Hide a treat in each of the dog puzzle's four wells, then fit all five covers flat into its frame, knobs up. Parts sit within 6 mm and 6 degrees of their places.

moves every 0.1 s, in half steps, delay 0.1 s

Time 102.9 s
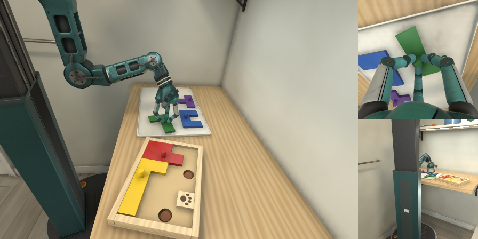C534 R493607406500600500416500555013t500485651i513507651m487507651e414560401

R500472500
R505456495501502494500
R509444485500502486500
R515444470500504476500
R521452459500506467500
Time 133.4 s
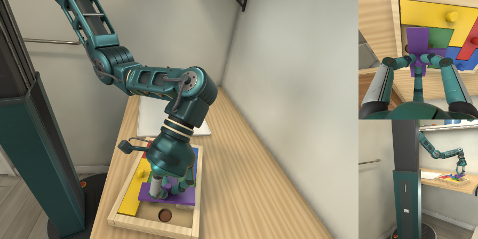C534 R499592308500600501558499582012t500485652i513507651m488507652e457539365

R497540481
R500528502
R501510504498500500500
hold
hold
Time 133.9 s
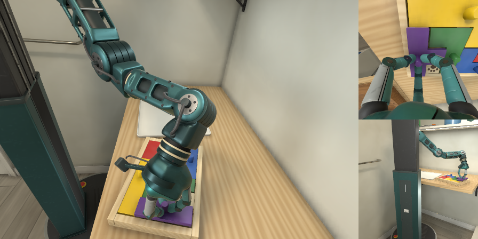C534 R498599303500600500562500578012t500485652i513507651m488507652e459535360

hold
R502500500504500501500
R504502503506500499500i485490490m516490489
R504504501
R502504500
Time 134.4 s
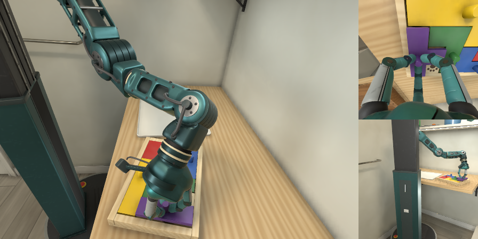C534 R498599304500600503562497578012t500485652i513507651m488507651e460534359

R500504500
R500506502
R500508500
R500510500
R500508500
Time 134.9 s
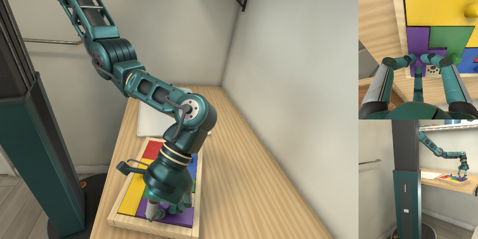C534 R499601303501600503562497578012t500485652i513507651m488507651e460533359

R500508500i485490491m516490490
R500506500
R500506500i485490491m516490490
Ri485490491m516490490
Ri485490491m516489490
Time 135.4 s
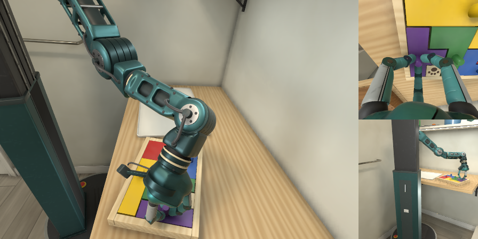C534 R499603303500600503562497578012t500486652i513507651m488507651e461532359

Ri485490491m516489490
Ri485490491m516489490
Rt500510495i488492493m512492493
Rt500504498i496497498m504497498
Rt500499500i501500500m499500500
Rt500499500i501501500
Rt500498500i501501500m499501500
Rt500498500i502501500m498501500
Rt500497500i503502500m497502500
hold
Rt500498500m497501500
Rt500498500
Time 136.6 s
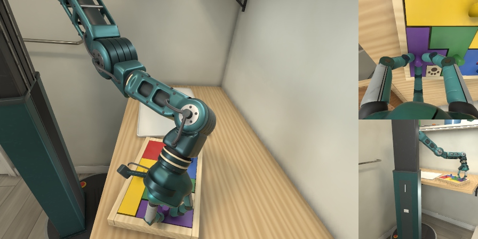C534 R499603303501600503562497578022t500481652i517510652m484509652e461532359

R498496502i501501500m498501500
R498476502i501501501
R500450502t500496501i503502501m497502501
R497422504i503502501
R490406508t500497500i503502500m497502500
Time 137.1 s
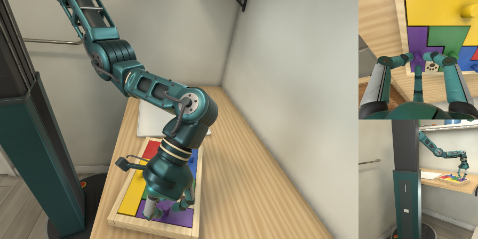C534 R498596304501600503562497578028t500477652i519511652m481511652e460534359

R475406526500500502500t500493500i507504500m493504500
R460420544498500502500t500498500i502501500m498501500
R446454564496500499500t500494500i505503500m494503500
R439486571496498499500t500491500i508505500m492505500
R450512556t500490500i509505500m491505500
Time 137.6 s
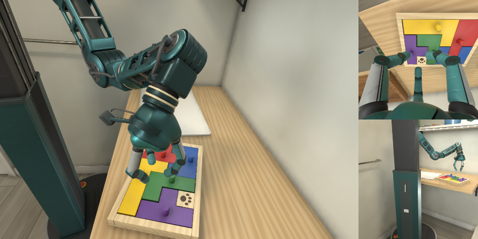C534 R489577314502600500562499578041t500471653i525514653m475514652e454542366

R470524535502502502500i507504500
R487520514t500497500
R497510504
hold
hold
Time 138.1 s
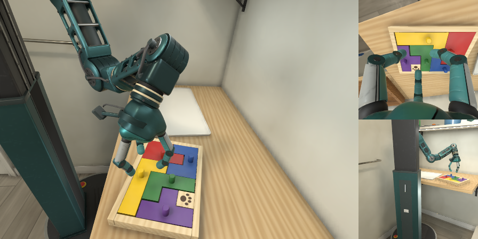C534 R484581320501600500562500578059t500462653i533519653m467519653e447548373

hold
hold
hold
hold
hold
